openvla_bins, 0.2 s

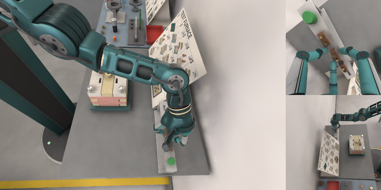R 99 134 512, -6 53 85, -51 -74 43, 40, tips 0 -28 153, 24 14 153, -24 14 153. Base. Camera 605, 5 -53 -85

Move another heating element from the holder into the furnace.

128 128 128 128 128 128 51 128 133 128 124 126 128 132 125 128 128 128 128
